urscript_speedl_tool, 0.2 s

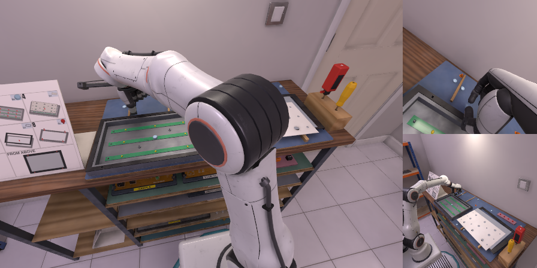R -281 471 606, -1 100 5, -19 -6 98, 1, tips 24 50 155, 25 82 157, 9 63 94, -14 59 83, -31 58 76. Base. Head -11 46. Camera 538, 0 72 70, 100 0 0

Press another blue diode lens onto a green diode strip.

speedl(in_tool([0.055, -0.218, -0.008, 0.00, 0.00, 0.00]), a=5)
rq_move(254)
set_thumb([0.000, 0.005, 0.001])
set_index([0.004, -0.005, 0.001])
set_middle([0.000, 0.005, -0.013])
set_ring([-0.005, 0.000, -0.005])
set_little([0.000, 0.000, 0.000])
set_base([0.000, 0.000, 0.00])
set_head([0.00, 0.00])
